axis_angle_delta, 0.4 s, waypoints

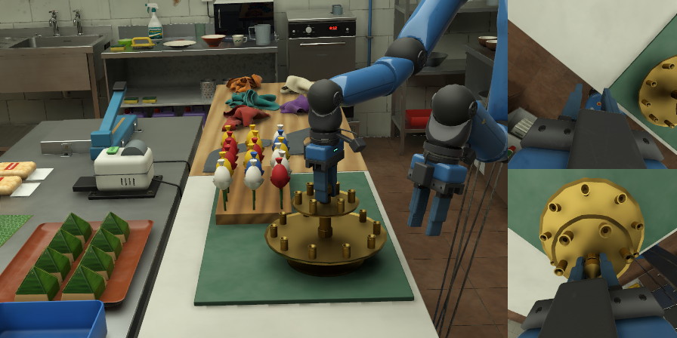R 492 229 175, 0 0 -100, -53 -85 0, 29. L 333 502 218, 21 12 -97, 50 -87 0, 38. Base. Camera 606 1625 738, 3 -94 -34, -100 -2 -4

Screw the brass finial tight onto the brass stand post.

right position: 0.2 0.0 0.0; rotation: -0.01 0.00 -1.00 55.3; gripper: 0.0
left position: 0.0 0.0 0.0
base: 0.0 0.0 0.0
